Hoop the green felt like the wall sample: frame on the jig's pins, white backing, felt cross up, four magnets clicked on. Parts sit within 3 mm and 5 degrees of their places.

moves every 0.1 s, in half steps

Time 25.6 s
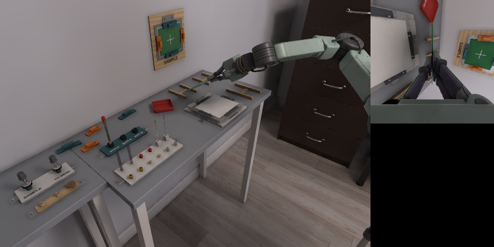C536 R528608477438557554457418537001e650580476

R563512427
R549524442
R531532462
R514528484
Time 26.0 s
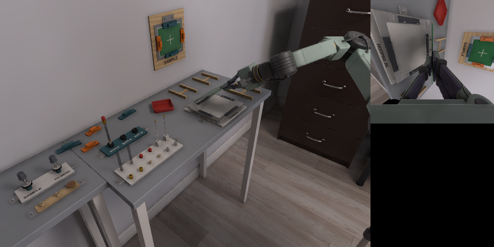C536 R538612465438557554457418537001e656579476

R502516496
hold
hold
hold
R501508497
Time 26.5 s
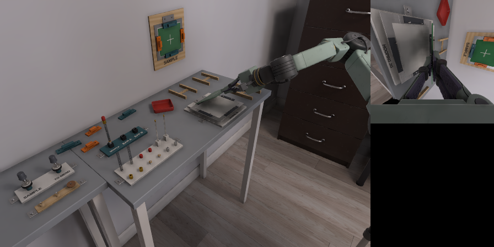C536 R539614464438557554456418537001e655580476

R501516497
R499516498500502500500
R500512500500502500512
hold
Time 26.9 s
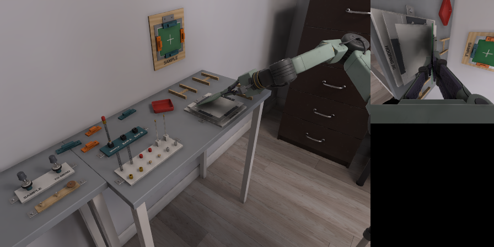C536 R539617464438557554457418538004e655581476

hold
R500500500
hold
R502506496
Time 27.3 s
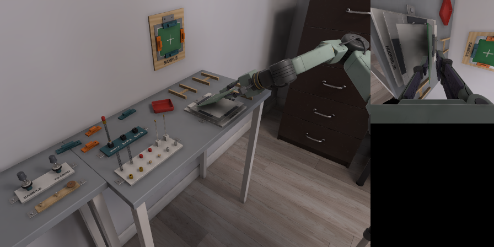C536 R539617464438557554457418538018e655581476

R508512493
R511526491
R514540489
R513544490
